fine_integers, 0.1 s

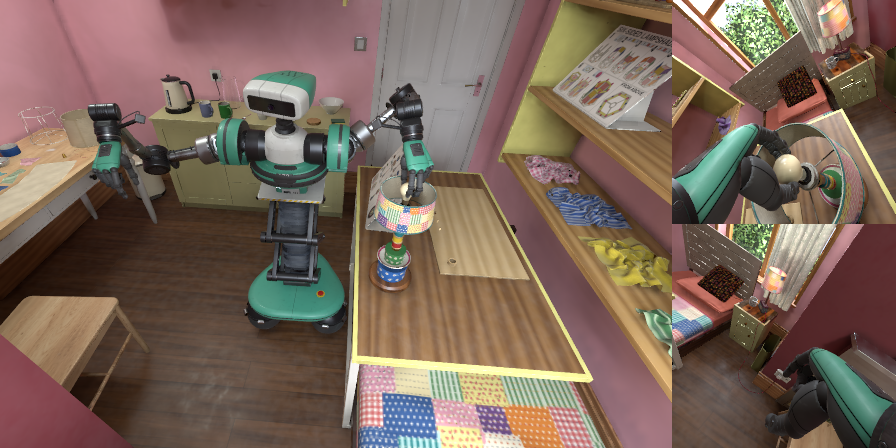R 416 -411 1149, 0 17 -99, 100 10 1, 39, tips 15 10 125, 15 83 126, 6 44 74, -10 40 66, -21 39 59. L 381 423 1184, -3 2 -100, -96 -28 3, 37, tips 15 -21 124, 24 -72 125, 6 -73 125, -10 -42 56, -22 -42 51. Base. Camera 1189 237 1705, -77 -2 -64, -6 100 3
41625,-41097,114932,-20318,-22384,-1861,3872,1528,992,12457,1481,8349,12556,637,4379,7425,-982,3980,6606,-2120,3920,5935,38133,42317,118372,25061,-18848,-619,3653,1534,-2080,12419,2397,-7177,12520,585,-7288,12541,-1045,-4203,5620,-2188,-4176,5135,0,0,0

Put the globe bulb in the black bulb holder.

41641,-41110,114916,-20317,-22382,-1861,3885,1530,971,12457,1478,8403,12559,638,4379,7435,-984,3984,6618,-2068,3915,5896,38148,42318,118247,25062,-18850,-620,2170,1572,-3126,12224,2346,-6681,12424,606,-6728,12392,-1020,-4184,5620,-2127,-4133,5160,14,0,0
